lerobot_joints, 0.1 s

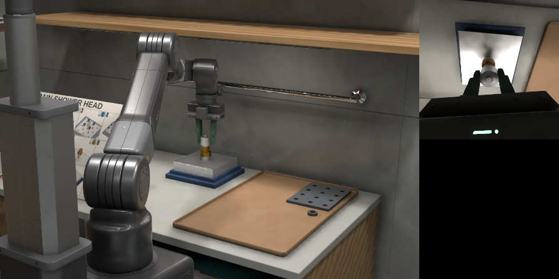R joints -23 65 34 0 81 14, 746 226 124, 0 0 -100, 17 -99 0, 34. Torso joints 476. Base. Camera -892 -849 677, 81 52 -27, 55 -84 1
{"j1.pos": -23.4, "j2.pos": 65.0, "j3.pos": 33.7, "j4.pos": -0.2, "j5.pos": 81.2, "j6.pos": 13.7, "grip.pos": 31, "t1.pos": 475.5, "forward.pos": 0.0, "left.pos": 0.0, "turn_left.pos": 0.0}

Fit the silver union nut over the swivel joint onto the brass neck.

{"j1.pos": -23.4, "j2.pos": 65.4, "j3.pos": 34.0, "j4.pos": -0.2, "j5.pos": 80.4, "j6.pos": 13.7, "grip.pos": 0, "t1.pos": 475.5, "forward.pos": 0.0, "left.pos": 0.0, "turn_left.pos": 0.0}
